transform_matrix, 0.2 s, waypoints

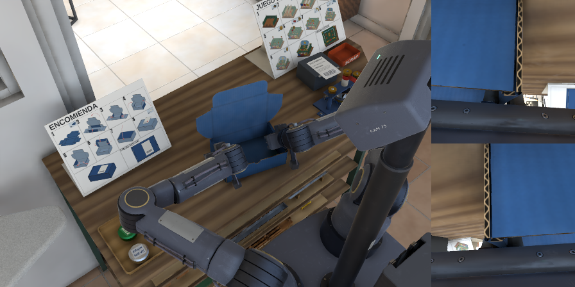R 486 -231 32, 68 -18 -71, 26 97 0, 9. L 540 -28 34, 68 -19 -71, 26 96 0, 9. Base. Camera -222 480 1150, 55 -36 -76, -59 -81 -3
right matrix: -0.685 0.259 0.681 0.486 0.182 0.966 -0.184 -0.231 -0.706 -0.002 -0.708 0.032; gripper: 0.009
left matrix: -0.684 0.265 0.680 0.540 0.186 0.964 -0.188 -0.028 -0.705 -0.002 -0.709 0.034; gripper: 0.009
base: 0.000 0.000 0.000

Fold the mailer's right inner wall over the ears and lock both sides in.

right matrix: -0.686 0.258 0.681 0.490 0.181 0.966 -0.184 -0.232 -0.705 -0.003 -0.709 0.032; gripper: 0.020
left matrix: -0.685 0.264 0.679 0.544 0.185 0.965 -0.189 -0.029 -0.704 -0.004 -0.710 0.034; gripper: 0.020
